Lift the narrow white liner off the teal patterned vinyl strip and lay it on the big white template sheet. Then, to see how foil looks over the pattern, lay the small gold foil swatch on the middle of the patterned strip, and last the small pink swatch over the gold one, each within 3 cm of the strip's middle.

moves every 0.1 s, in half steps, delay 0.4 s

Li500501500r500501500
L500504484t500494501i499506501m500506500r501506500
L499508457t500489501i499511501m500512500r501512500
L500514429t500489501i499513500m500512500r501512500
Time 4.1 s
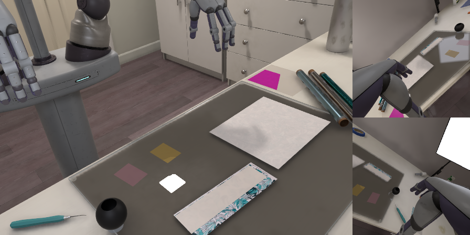C533 R428552369500600500555500416106t516488636i528615637m506616638r482616634 L515572455501600501445500583106t517512636i528385637m506384638r482384634

L501518410t500488500i499511500m500512500r501512500
L501518399497498499500t500489500i499510500m500512500r501512500
L501518394496498497500t500489500i499512500m500512500r501512500
L501518394496498497500t500488500i499511500m500512500r501512500
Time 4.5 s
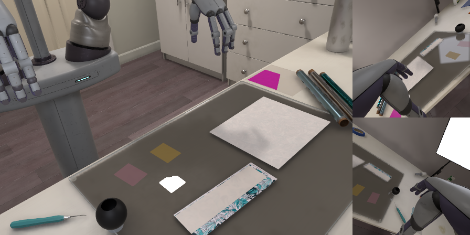C533 R428552369500600500555500416106t516488636i528615637m505616638r482616634 L515574447500600501445500583091t517502637i527396638m506394638r483394634

L499518391496498497500t500489500i499511500m500512500r501512500
L500518393495498496500t500490500i499512500m500512500r501512500
L501518392495498496500t500491500i499512500m500512500r501512500
L501518392494498497500t500491500i499513500m500512500r501512500
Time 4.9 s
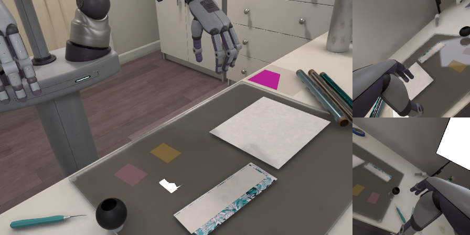C533 R428552369500600500555500416106t516488636i528615637m505616638r482616634 L515578427501600500444501583068t517491637i526407638m505407638r484407634

L501518394494496497500t500490500i499506500m500511500r500506500
L502520393495496496500t500490500i499506500m500506500r501506500
L501518392495498496500t500497499i500504499m500502499
L502522393494498497500t501485496i499513497m500506498
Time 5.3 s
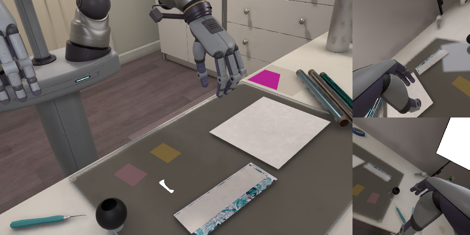C533 R428552369500600500555500416106t516488636i528615637m505616638r482616634 L515583401503600497442504582038t517478637i525424638m506423638r486423634

L503526395t500497500i500502500m500501500
L504538400496498497500t501489497i500505498m500503499
L502546409495498496500t499505502i500495501m500498501
L503554423t499503501
